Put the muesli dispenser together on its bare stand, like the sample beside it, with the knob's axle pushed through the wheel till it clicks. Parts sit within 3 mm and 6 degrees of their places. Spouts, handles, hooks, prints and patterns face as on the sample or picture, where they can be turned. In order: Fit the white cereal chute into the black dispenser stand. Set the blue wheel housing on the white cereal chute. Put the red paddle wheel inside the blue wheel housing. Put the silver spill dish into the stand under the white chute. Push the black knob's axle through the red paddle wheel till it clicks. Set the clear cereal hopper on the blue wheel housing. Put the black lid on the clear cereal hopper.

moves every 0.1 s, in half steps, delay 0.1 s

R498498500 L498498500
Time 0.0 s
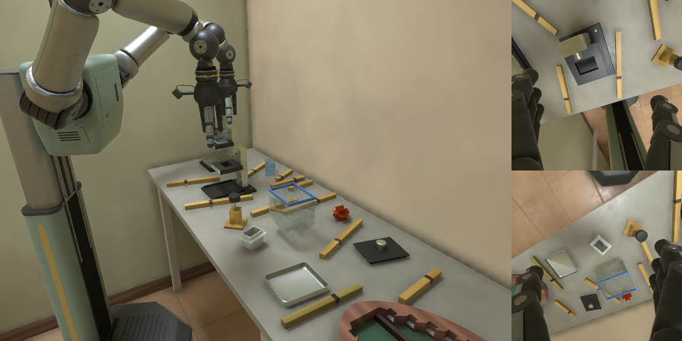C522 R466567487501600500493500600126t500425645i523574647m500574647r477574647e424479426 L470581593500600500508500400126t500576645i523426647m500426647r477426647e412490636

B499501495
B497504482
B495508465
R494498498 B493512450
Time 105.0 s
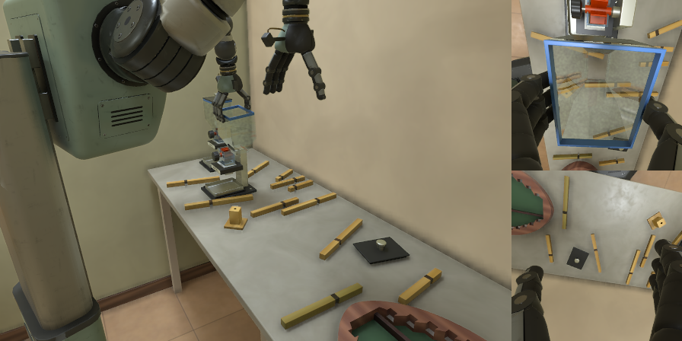C522 R522534461500600501431500572126t500425645i523574647m500574647r477574647e528446387 L474574574505599509588491548096t500560645i523447646m500447647r477447646e403481549

L443500577e466512509
L447508569
L457510555502498500500
L471508537504498498500
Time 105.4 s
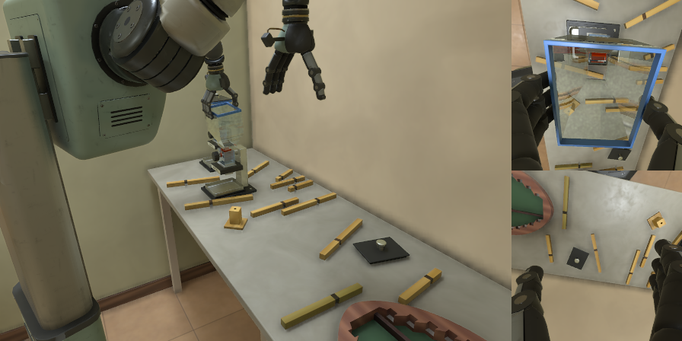C522 R522534461500600501431500572126t500425645i523574647m500574647r477574647e528446387 L462575590505599510587491547096t500560645i523447646m500447647r477447646e394483551

L486504518
L494498502
L498496496
hold
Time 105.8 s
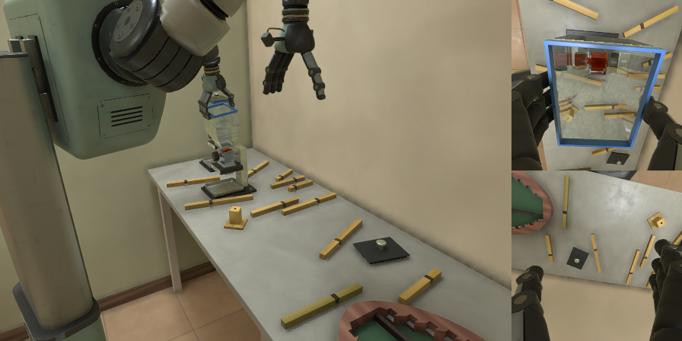C522 R522534461500600501431500572126t500425645i523574647m500574647r477574647e528446387 L459577594506599511587489548096t500560645i523447646m500447647r477447646e391484552

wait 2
L500498496
hold
L500496494
hold
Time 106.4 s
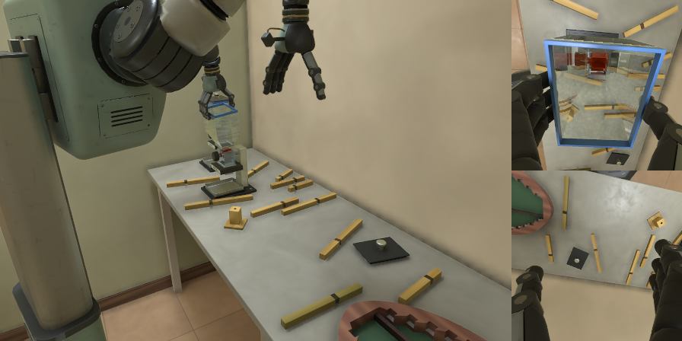C522 R522534461500600501431500572126t500425645i523574647m500574647r477574647e528446387 L459577594506599512587489548096t500560645i523447646m500447647r477447646e392484552

hold
L500496498
L498498498
L498504498
L496508500
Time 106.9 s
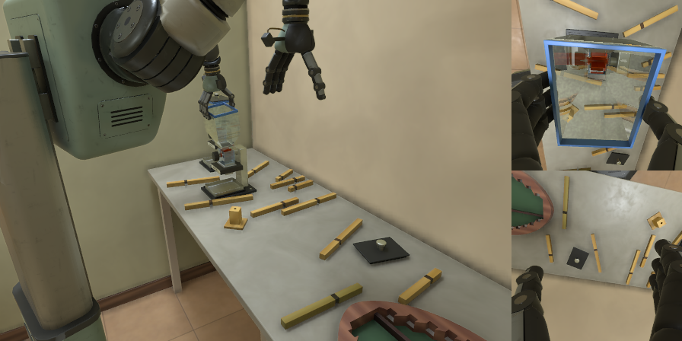C522 R522534461500600501431500572126t500425645i523574647m500574647r477574647e528446387 L459577594506599512587489548096t500560645i523447646m500447647r477447646e392484552

L498508500
L498508498
L498508496
L500506498
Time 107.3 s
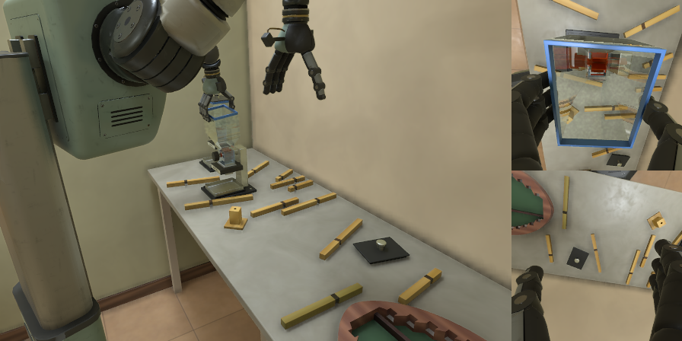C522 R522534461500600501431500572126t500425645i523574647m500574647r477574647e528446387 L459579595506599512587489548096t500560645i523447646m500447647r477447646e392485552

L502502504
L502498506
L502496508500500498500
L502496508
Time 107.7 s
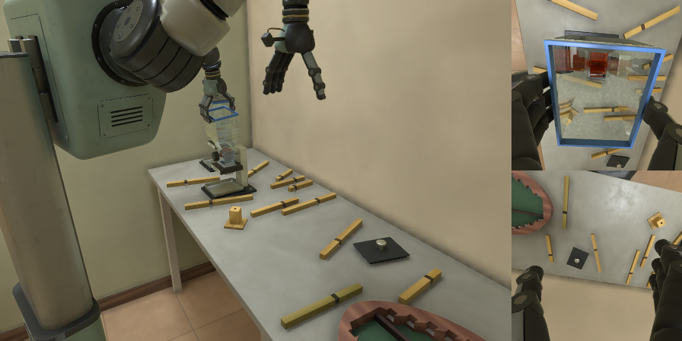C522 R522534461500600501431500572126t500425645i523574647m500574647r477574647e528446387 L459580596506599511587489548096t500560645i523447646m500447647r477447646e393486552

L502498508496500502500
L504500508494500504500
L506500508494500504500
L506500508494500504500
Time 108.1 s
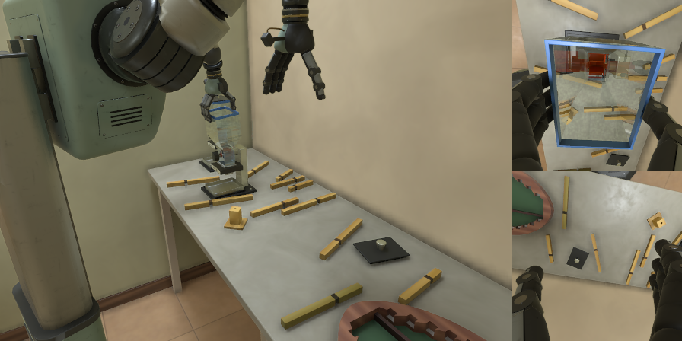C522 R522534461500600501431500572126t500425645i523574647m500574647r477574647e528446387 L460581598505600508587492548096t500560645i523447646m500447646r477447646e397487552

L504502508492500504500
L504502508492500504500
L506498508494500502500
L506496502496500502500
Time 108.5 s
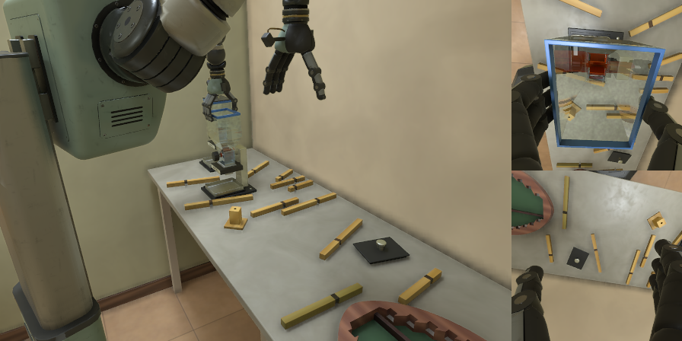C522 R522534461500600501431500572126t500425645i523574647m500574647r477574647e528446387 L461582600501600501587498548096t500560645i523447646m500447646r477447646e406489550

L504498494
L502502492
L500506494
L498510496
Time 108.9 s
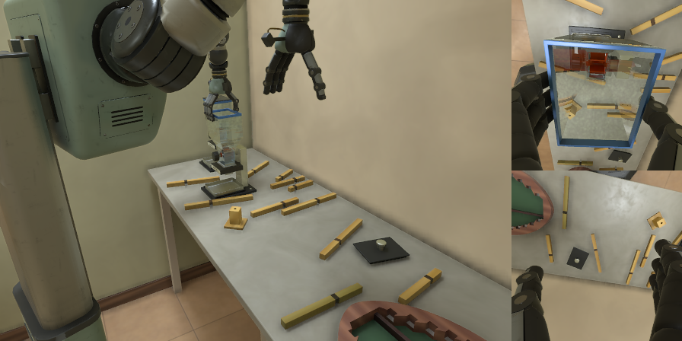C522 R522534461500600501431500572126t500425645i523574647m500574647r477574647e528446387 L462582600500600499587500548096t500560645i523447646m500447646r477447646e410490549

L498508498
L498504498
hold
hold
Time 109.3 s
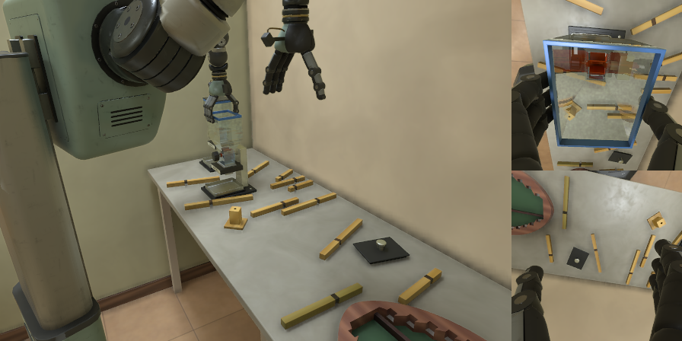C522 R522534460500600501431500572126t500425645i523574647m500574647r477574647e528446387 L462584600500600500587500548096t500560645i523447646m500447646r477447646e410491549

hold
L494500496
L488500492
hold
hold
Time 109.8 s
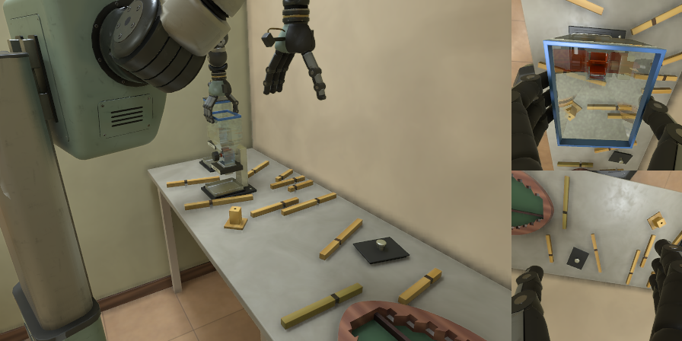C522 R522534461500600501431500572126t500425645i523574647m500574647r477574647e528446387 L461584600501600500588499548096t500560645i523447646m500447646r477447646e408490550

hold
L496500496500500500500
hold
hold
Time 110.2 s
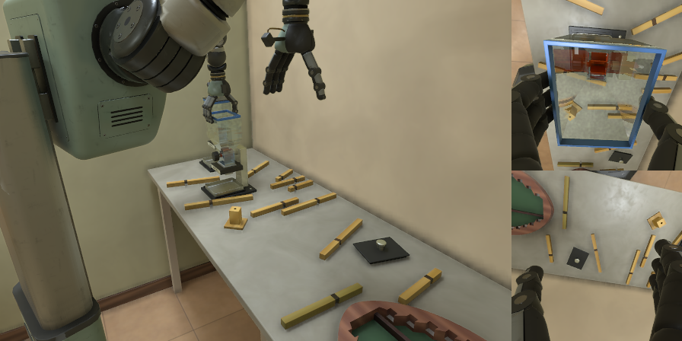C522 R522534461500600501431500572126t500425645i523574647m500574647r477574647e528446387 L461584600501600500588499548096t500560645i523447646m500447646r477447646e407490550

Lt500491501i500506501m500505501r500506501
Lt500497500i500502500m500502500r500502500
Lt500501500i500499500m500499500r500499500
hold
Li500499500m500499500r500499500
Lt500500501i500499500m500498500r500499500
Lt500502500i500497500m500496500r500497500
Lt500505500i500492500m500492500r500492500
Lt500507500i500491500m500491500r500490500
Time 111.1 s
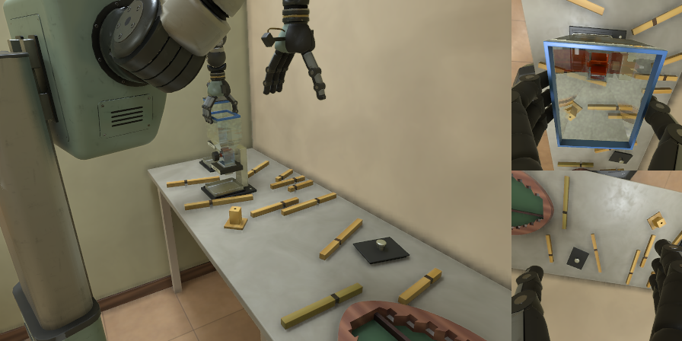C522 R522534461500600501431500572126t500425645i523574647m500574647r477574647e528446387 L461584600501600500588499548102t500564645i523445646m500444646r477445646e407490550

Lt500507500m500494500r500493500
hold
Lt500499500
L498496496t500496500
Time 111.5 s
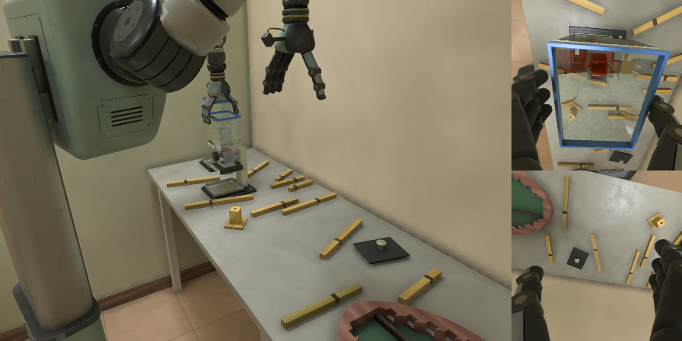C522 R522534461500600501431500572126t500425645i523574647m500574647r477574647e528446387 L461584600501600500587499548117t500571645i523436646m500436647r477436646e407490550

L498482496t500495500
L498468496
L498458496e512476492
L498456496
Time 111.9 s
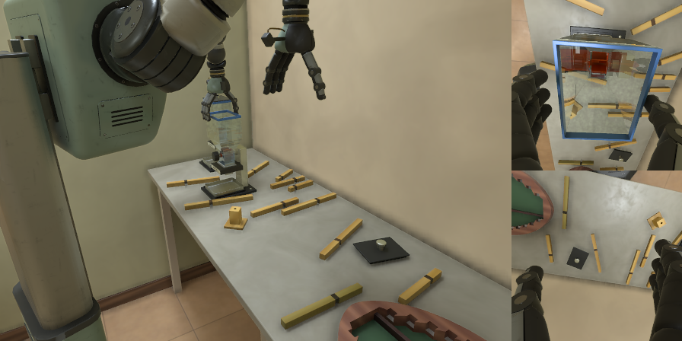C522 R522534461500600501431500572126t500425645i523574647m500574647r477574647e528446387 L461580599501600500587499548112t500566645i523436646m500436647r477436646e406488550

L498472496
L498490496
hold
hold
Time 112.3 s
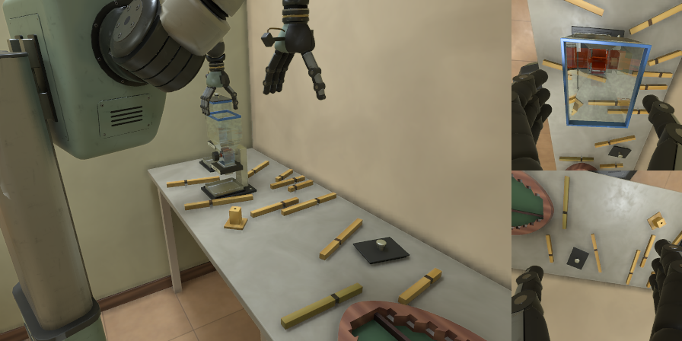C522 R522534461500600501431500572126t500425645i523574647m500574647r477574647e528446387 L461575599501600500587499548112t500566645i523436646m500436647r477436646e406485549

L498488498t500499500i500502500m500502500r500503500
L498476496t500495500i500506500m500505500r500506500
L498468494t500492500i500509500m500508500r500509500
L498468494t500490500i500511500m500510500r500510500
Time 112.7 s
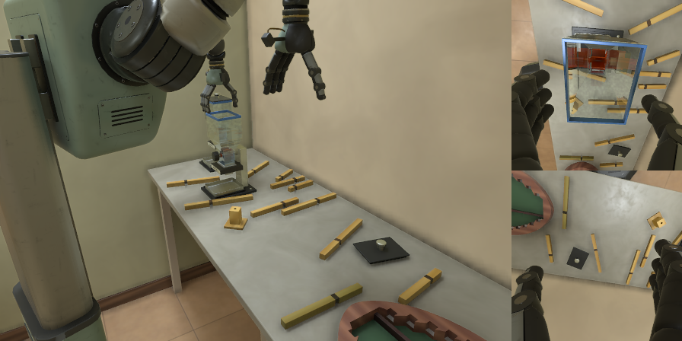C522 R522534461500600501431500572126t500425645i523574647m500574647r477574647e528446387 L461572600501600500587499548106t500563645i523440646m500439647r477440646e406483549

L498470496t500491500i500511500m500511500r500511500
L498472498t500493500i500511500m500512500r500512500
L500482498t500493500i500511500m500512500r500512500
Lt500493500i500512500m500512500r500512500
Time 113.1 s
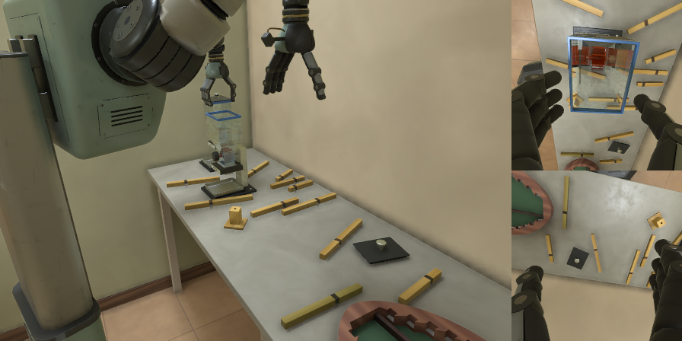C522 R522534461500600501431500572126t500425645i523574647m500574647r477574647e528446387 L461566600501600500588499548084t500554645i523453646m500453647r477453646e406480548

Lt500492500i500512500m500512500r500512500
L496498496t500491500i500511500m500511500r500510500
Lt500490500i500505500m500505500r500505500
Lt500490500i500504500m500504500r500504500
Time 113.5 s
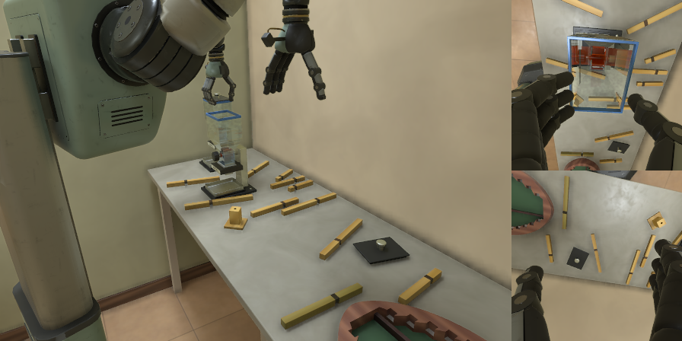C522 R522534461500600501431500572126t500425645i523574647m500574647r477574647e528446387 L461566600501600500588499548062t500546645i523466646m500466647r477466646e407480548

Lt500490500
Lt500499500i500501500m500501500r500501500
Lt500496500i500504500m500504500r500503500 B500499495
Li500501500m500501500r500501500 B501497487
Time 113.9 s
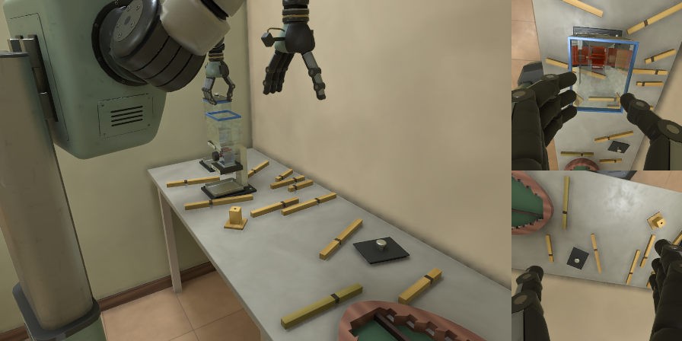C522 R522534461500600501431500572126t500425645i523574647m500574647r477574647e528446387 L461566600501600500588499548052t500538645i523468646m500468647r477468646e407480548

L500498494t500495500 B502494477
Li500501500m500501500r500501500 B502491468
Lt500493499i500503500m500503500r500503500 B502489460
Lt500499500i500499500m500499500r500499500 B503487451
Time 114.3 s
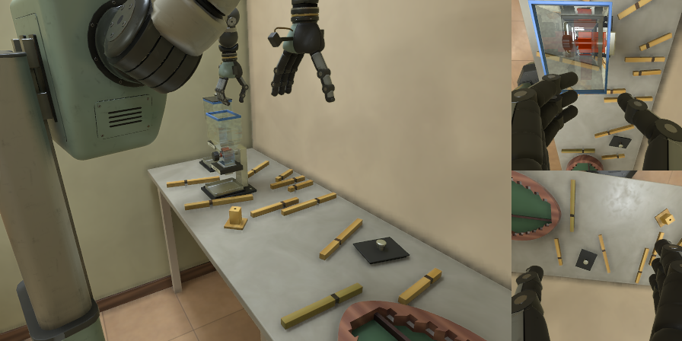C522 R528534451500600500437500577126t500425645i523574647m500574647r477574647e528446378 L477566594501600500591499541047t500534645i523470646m500470647r477470646e417480547

Lt500499500m500499500 B503485443
Lt500501500i500498500 B503484437
Lr500499500 B504483431
B504481426
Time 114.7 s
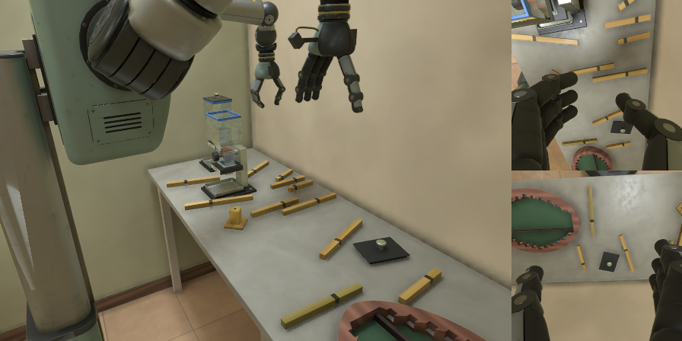C522 R538534425500600500451500587126t500425645i523574647m500574647r477574647e526446355 L513566575501600499597499525045t500532645i523469646m500469647r477469646e444480540

B504480423
B504479420
B504479417
B504479419
